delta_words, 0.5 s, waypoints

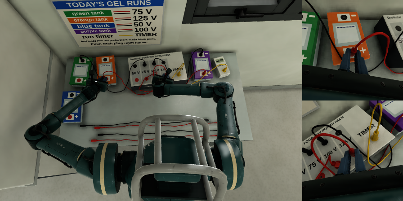R 89 1063 492, 23 70 68, 95 -1 -31, 12. L -279 1084 483, 17 70 70, 97 0 -24, 12. Base. Camera 1193, 0 95 30, 100 0 0

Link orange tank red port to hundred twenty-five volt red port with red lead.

R right 4 down 12 away 9 tipaway 0 close 12 L right 2 down 12 away 9 tipaway 0 close 12 B500500500
